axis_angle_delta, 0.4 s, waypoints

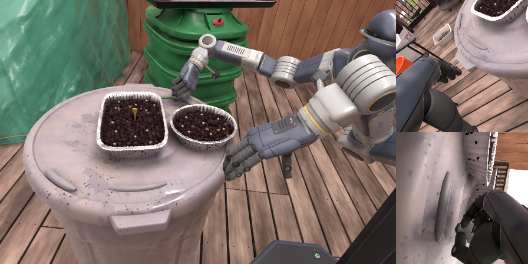R 615 -378 836, 72 19 -67, -25 97 0, 2, tips 18 34 106, 18 57 108, 7 45 65, -10 42 58, -22 41 52. L 390 86 963, 0 0 -100, -100 0 0, 96, tips 15 12 123, 21 -106 124, 4 -106 125, -13 -107 122, -28 -104 102. Camera 529 478 1327, -2 -81 -59, -99 -5 11

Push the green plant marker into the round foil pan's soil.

right position: 0.0 -0.1 2.1; rotation: 0.95 -0.22 -0.21 0.1; gripper: 0.0; thumb: 0.0 0.3 -0.1; index: 0.1 -0.2 -0.1; middle: 0.0 -0.1 0.2; ring: 0.0 -0.1 0.2; little: 0.0 0.0 0.1
left position: 0.0 0.0 0.0; rotation: -0.69 -0.73 0.01 0.1
